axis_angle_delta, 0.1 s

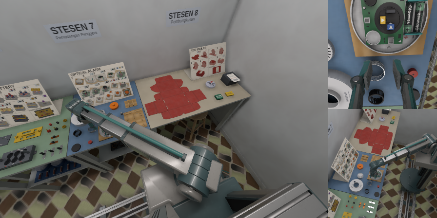R 574 467 78, 0 -1 -100, -100 0 0, 37. Base. Camera 23 144 830, 55 -21 -81, -35 -94 0

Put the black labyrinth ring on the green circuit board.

position: 1.3 7.1 -0.2; rotation: 0.74 -0.03 0.67 0.1; gripper: 6.0
base: 0.0 0.0 0.0
